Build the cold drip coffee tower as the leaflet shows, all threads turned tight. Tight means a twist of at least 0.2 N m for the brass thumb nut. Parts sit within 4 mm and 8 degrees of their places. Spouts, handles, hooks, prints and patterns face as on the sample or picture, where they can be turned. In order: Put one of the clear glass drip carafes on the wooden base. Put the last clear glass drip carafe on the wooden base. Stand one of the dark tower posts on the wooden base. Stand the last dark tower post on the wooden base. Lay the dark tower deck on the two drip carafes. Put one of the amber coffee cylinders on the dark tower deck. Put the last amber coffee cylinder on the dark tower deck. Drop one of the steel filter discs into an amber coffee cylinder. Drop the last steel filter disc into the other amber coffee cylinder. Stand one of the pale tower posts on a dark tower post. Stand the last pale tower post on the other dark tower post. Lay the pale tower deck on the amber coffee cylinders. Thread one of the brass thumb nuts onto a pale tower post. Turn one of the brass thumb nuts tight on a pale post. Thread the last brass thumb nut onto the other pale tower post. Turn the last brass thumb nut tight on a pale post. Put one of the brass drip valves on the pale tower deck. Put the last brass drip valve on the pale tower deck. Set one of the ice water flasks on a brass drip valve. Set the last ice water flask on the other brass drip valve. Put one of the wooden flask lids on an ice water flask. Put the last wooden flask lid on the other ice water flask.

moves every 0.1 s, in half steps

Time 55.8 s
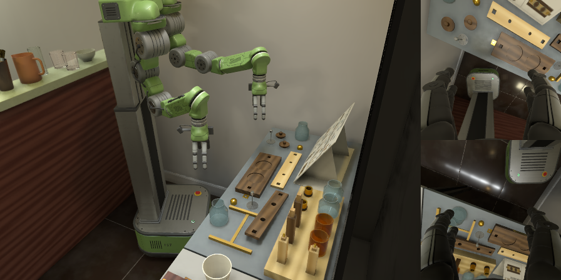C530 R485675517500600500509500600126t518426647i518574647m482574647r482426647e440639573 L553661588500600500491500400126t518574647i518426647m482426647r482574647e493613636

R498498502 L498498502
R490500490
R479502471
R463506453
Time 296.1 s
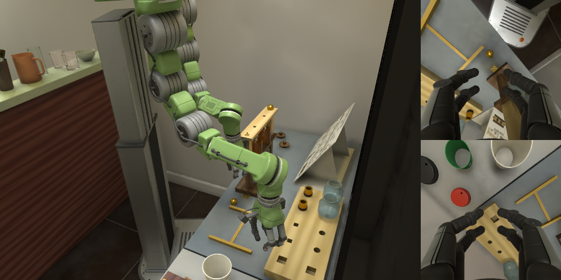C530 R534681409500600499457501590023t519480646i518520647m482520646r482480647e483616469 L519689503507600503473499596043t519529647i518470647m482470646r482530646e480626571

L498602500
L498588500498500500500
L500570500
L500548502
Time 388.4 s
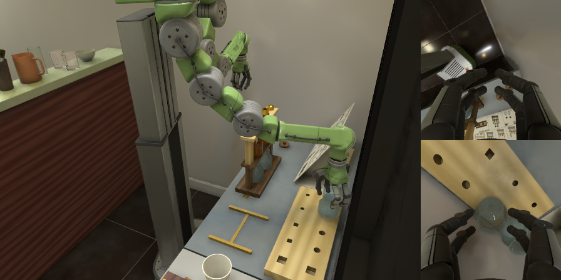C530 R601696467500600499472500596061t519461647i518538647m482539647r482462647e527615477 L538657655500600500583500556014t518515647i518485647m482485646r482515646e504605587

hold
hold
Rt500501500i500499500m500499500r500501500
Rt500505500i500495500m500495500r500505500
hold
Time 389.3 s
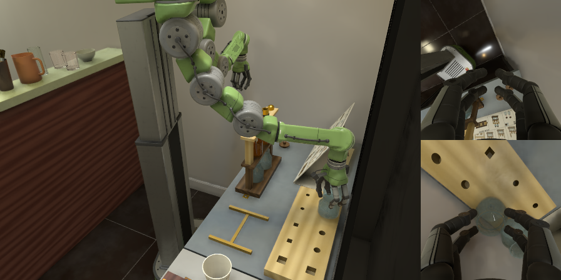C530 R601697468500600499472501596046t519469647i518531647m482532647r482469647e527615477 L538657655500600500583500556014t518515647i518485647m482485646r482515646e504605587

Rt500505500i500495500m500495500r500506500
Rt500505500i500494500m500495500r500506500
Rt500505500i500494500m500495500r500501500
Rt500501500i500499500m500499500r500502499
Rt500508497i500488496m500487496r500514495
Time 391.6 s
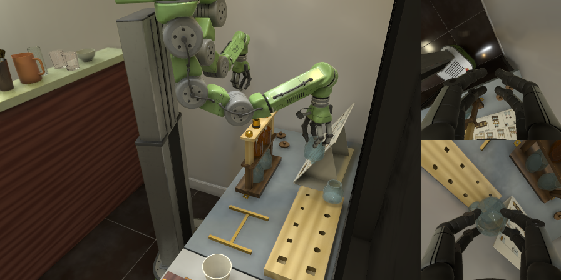C530 R592652502500600499467501594031t519477646i518524646m482525646r482475646e519610490 L538657655500600500583500556014t518515647i518485647m482485646r482515646e504605587

R476438587502496500500
R476438587502496502500
R476438585500496502500
R476438583500496500500
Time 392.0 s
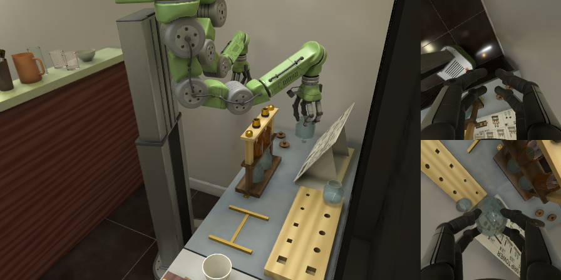C530 R588640521500600499465501594031t519477646i518524646m482525646r482475646e519603498 L538657655500600500583500556014t518515647i518485647m482485646r482515646e504605587

R476438585502494500500
R476440583
R476438583500496500500
R474438583500496500500
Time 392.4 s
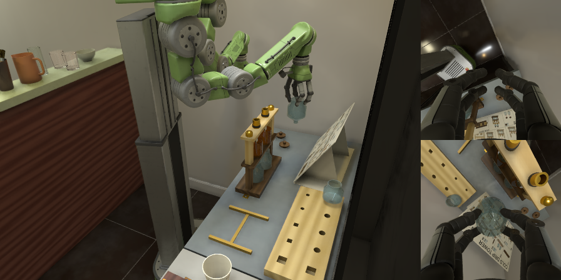C530 R583627540500600499461501592031t519477646i518524646m482525646r482475646e520592506 L538657655500600500583500556014t518515647i518485647m482485646r482515646e504605587

R474440581502496500500
R478446571502496500500
R483456558
R487470538502498500500
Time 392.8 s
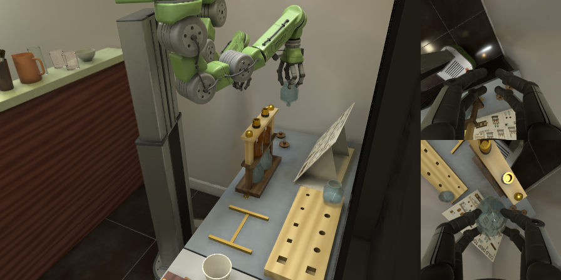C530 R579617555500600499459501591031t519477646i518524646m482525646r482475646e521581514 L538657655500600500583500556014t518515647i518485647m482485646r482515646e504605587

R491480520
R494488508
hold
hold
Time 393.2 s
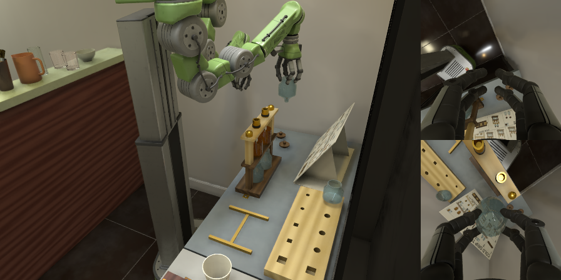C530 R578614559500600500459500591031t519477646i518524646m482525646r482475646e521579515 L538657655500600500583500556014t518515647i518485647m482485646r482515646e504605587

hold
hold
B499500499
B492503493
B477507483
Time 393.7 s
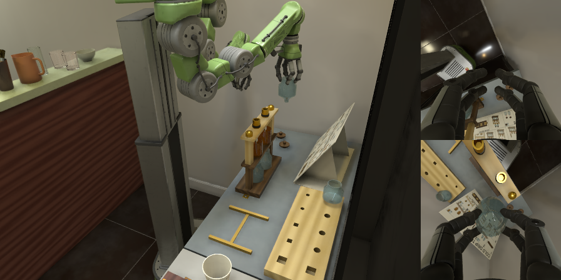C530 R578614559500600500459500591031t519477646i518524646m482525646r482475646e520579515 L538657655500600500583500555014t518515647i518485647m482485646r482515646e503605587

B463512472
B454514465
B452515464
B457513468
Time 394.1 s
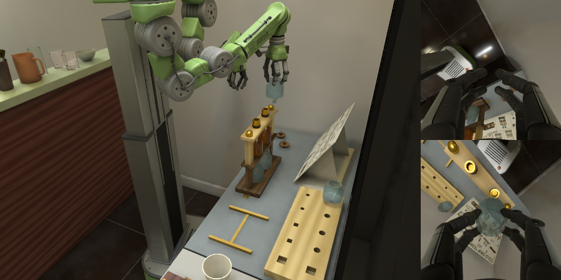C530 R561614559500600500468500595031t519477646i518524646m482525646r482475646e500579520 L532657658500600500588500547014t518515647i518485647m482485646r482515646e491605594

B469509477
B486504489
hold
hold
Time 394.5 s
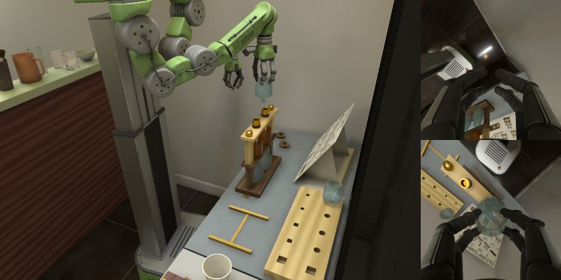C530 R554613560501600500472501596031t519477646i518524646m482525646r482475646e493579523 L529657660500600499590500543014t518515647i518485647m482485646r482515646e486605597

hold
hold
L486496506500500498500
hold
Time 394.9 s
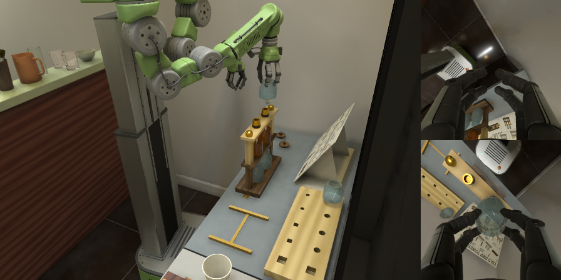C530 R557614558500600500472500596031t519477646i518524646m482525646r482475646e493579523 L531657659500600500590500543014t518515647i518485647m482485646r482515646e486605596

L494498502
hold
hold
R502506492
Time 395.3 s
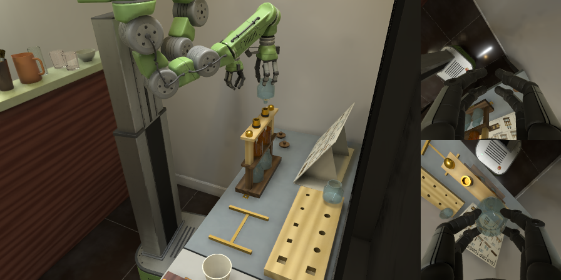C530 R556614559500600500472500596031t519477646i518524646m482525646r482475646e493579523 L530657659500600500590500543014t518515647i518485647m482485646r482515646e486605597

R498512494
R494512496
R492510498500500500500e500506498
Re502500498
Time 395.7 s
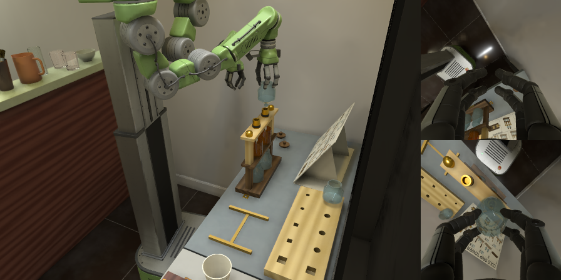C530 R556617558500600500472500596031t519477646i518524646m482525646r482475646e493582523 L530657659500600500590500543014t518515647i518485647m482485646r482515646e486605597

hold
hold
R500498498
R498502500
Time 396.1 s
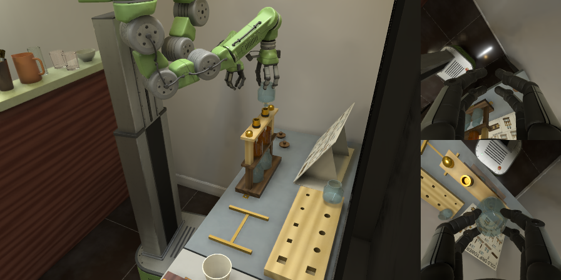C530 R556618558500600500472500596031t519477646i518524646m482525646r482475646e493582523 L530657659500600500590500543014t518515647i518485647m482485646r482515646e486605597

R494506500
R494508500e500504500
R496508502e500504500
R496508500i501471488m501471489r501529489e500504500
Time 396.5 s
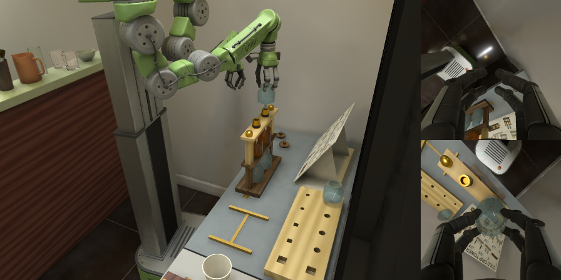C530 R556620558500600500472500596031t519477646i518524646m482525646r482475646e492583523 L530657659500600500590500543014t518515647i518485647m482485646r482515646e486604597

R496508500e500504500
R498508498e500502498
R496508498e500502498
R496514498e498504498
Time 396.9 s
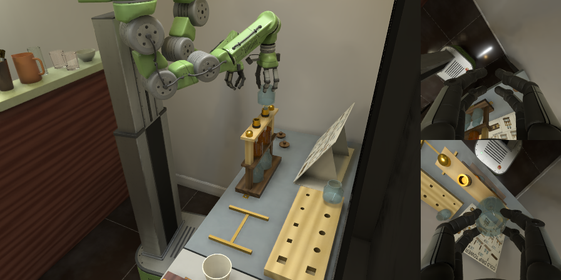C530 R556621558500600500472500596031t519477646i518524646m482525646r482475646e492583522 L530657659500600500590500543014t518515647i518485647m482485646r482515646e486605597

R496518498e498506498
R496522498i501471488m501471489r501529489e498508498
R496526498i501471488m501471489r501529489e498510498
R498528498i501471488m501471489r501529489e496508498 Le500502500
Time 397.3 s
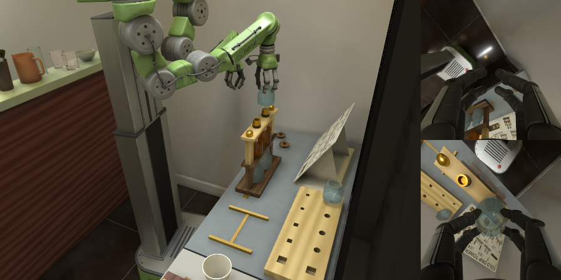C530 R556622558501600500472500596030t519477646i518524646m482525646r482475646e492583522 L530657659500600500590500543014t518515647i518485647m482485646r482515646e486604597

R500528496i501472488m501472489r501529489e498510496
R500528494i501472489m501472489r501529489e500512496
R500528494i501472489m501472489r501529489e500514496
R500526494i501472489m501471489r501529489e500516498
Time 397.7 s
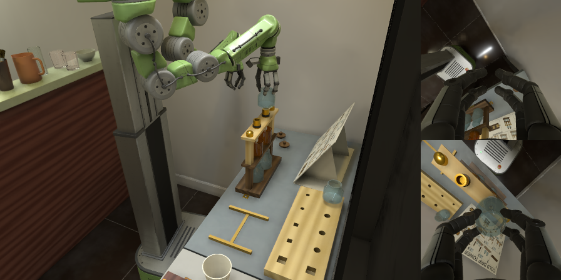C530 R556624558500600500472500596031t519477646i518524646m482525646r482475646e492583522 L530657659500600500590500543014t518515647i518485647m482485646r482515646e486605597

R500522494i501472489m501471489r501529489e500514498
Ri501472489m501471489r501529489e498512498
R498518496i501472489m501472489r501529489
Ri501472489m501472489r501529489
R498516496i501472489m501471489r501529489
R496508496i501472489m501471489r501529489
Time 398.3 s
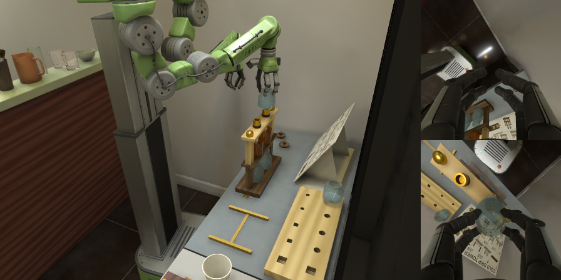C530 R556625558500600501472500596031t519477646i518524646m482525646r482475646e492584522 L530657659500600500590500543014t518515647i518485647m482485646r482515646e486605597

R496500498i501472489m501471489r501529489
R498498498i501472489m501471489r501529489
Ri501472488m501471488r501529488
R496498498i501472488m501471488r501529488
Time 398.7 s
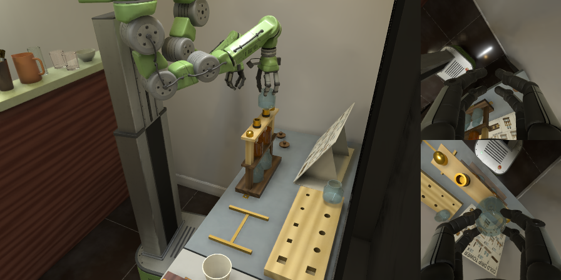C530 R557625558500600500472500596031t519477646i518524646m482525646r482475646e492584522 L530657659500600500590500543014t518515647i518485647m482485646r482515646e486605597

Ri501472488m501471488r501529488
R496500500t499513495i501479493m501479493r501521493
Rt500504499i500494499m500494499r500506499
Rt500499500i500501500m500501500r500499500
Rt500499500i500501500m500501500r500499500
Rt500498500i500501500m500501500r500499500
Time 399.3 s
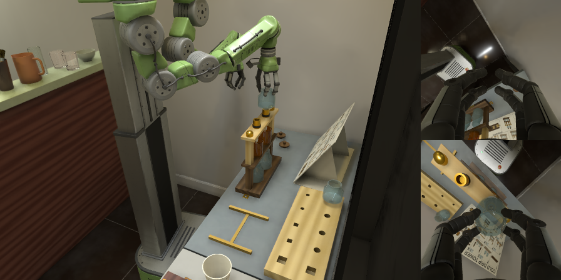C530 R556625558500600500472500596036t519475646i518526646m482528647r482473647e492584522 L530657659500600500590500543014t518515647i518485647m482485646r482515646e486605597

Rt500498500i500502500m500502500r500498500
Rt500493500i500506500m500506500r500494500
Rt499490500i500510500m500509500r500491500
Rm500507500r500493500
Rt500497500i500504500m500503500r500497500
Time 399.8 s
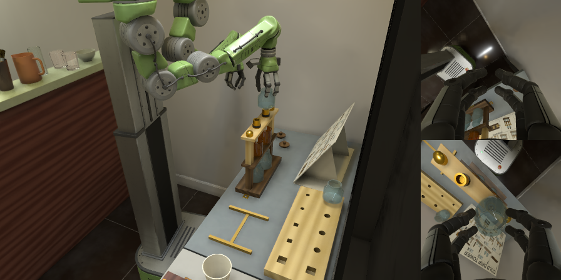C530 R556625558500600500472500596053t518466646i518534646m482535647r482466647e492584522 L530657659500600500590500543014t518515647i518485647m482485646r482515646e486605597

hold
Rm500499500
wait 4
R496498498
R494498498
hold
hold
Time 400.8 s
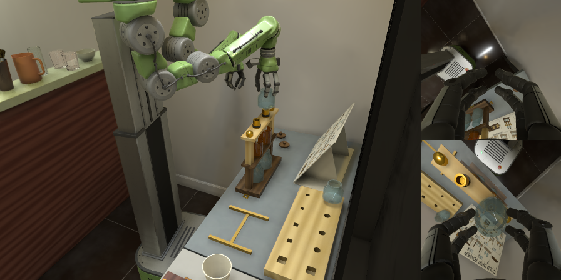C530 R556625558500600500472500596054t519466646i518535646m482535647r482465647e491584522 L530657659500600500590500543014t518515647i518485647m482485646r482515646e486605597

R498496500t500499500m500501500r500499500 L500500498
R498484500t500496500i500503500m500504500r500496500 L518506494
R498468498 L542512491
R498462498i500503500e502466500 L566522482
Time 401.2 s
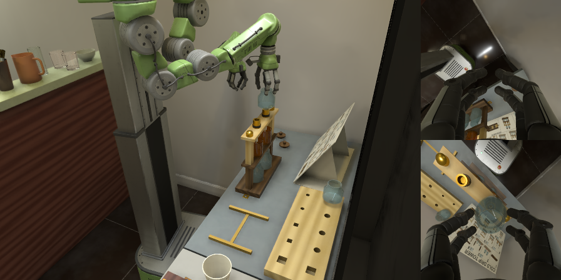C530 R556621558500600500472500596058t519463646i518537646m482537647r482463647e492582522 L535658658500600500590500543014t518515647i518485647m482485646r482515646e488606598

R496466498e500462500 L583528474
R496474498e500470500 L587530466
R498480498 L585532458
L583532450
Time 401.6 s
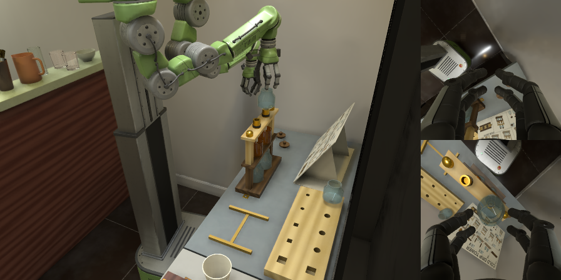C530 R556616558500600500472500596060t519462646i518538646m482538647r482462647e491575522 L554665652499600500590501543014t518515647i518485647m482485646r482515646e495609602

L579530444
L572532436
L568532430
L562532424
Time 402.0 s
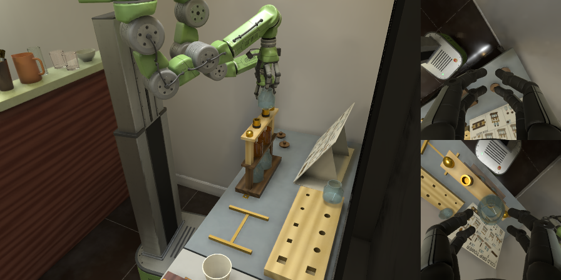C530 R556615558500600500472500596060t519462646i518538646m482538647r482462647e491575522 L570673638499600500590501543014t518515647i518485647m482485646r482515646e503612602

R496498500 L554530421
L542526429
L530520441
L517512458
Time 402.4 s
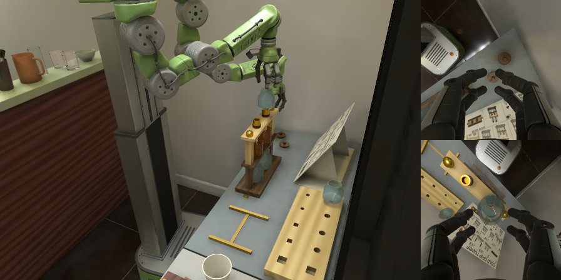C530 R556615558500600500472500596060t519462646i518538646m482539647r482462647e491575522 L580679623499600500590500543014t518515647i518485647m482485646r482515646e507614599

L509506474
L502502488
L498500496500500500500
hold
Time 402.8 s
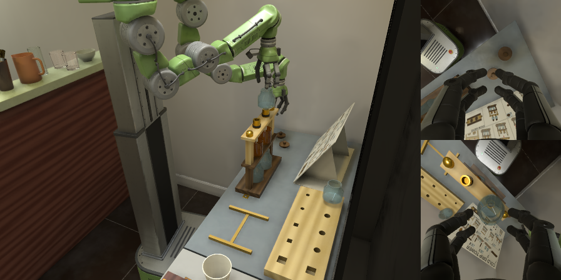C530 R556615559500600500472500596060t519462646i518538646m482539647r482462647e491575522 L582680620499600500590500543014t518515647i518485647m482485646r482515646e508614598

hold
hold
B506501500
B516504501
B528507501
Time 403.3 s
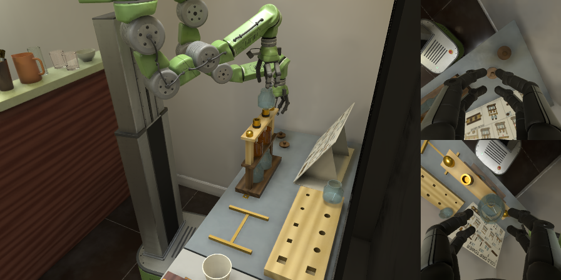C530 R558615558500600500472500596060t519462646i518538646m482539647r482462647e495575522 L584679620500600500590500543014t518515647i518485647m482485646r482515646e511614598

B538509501
B545510501
B548510501
L502498498 B547510500
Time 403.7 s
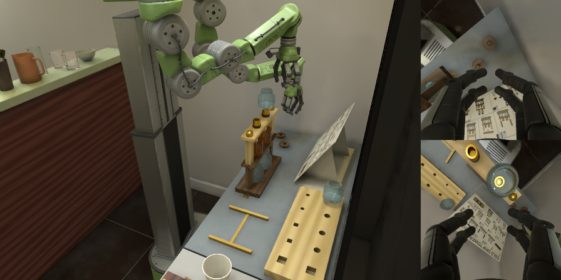C530 R578616556500600500472500596060t519462646i518538646m482539647r482462647e513575520 L604680618499600500590500544014t518515647i518485647m482485646r482515646e530614596

B543510500
B536508501
B527506501
B516504500
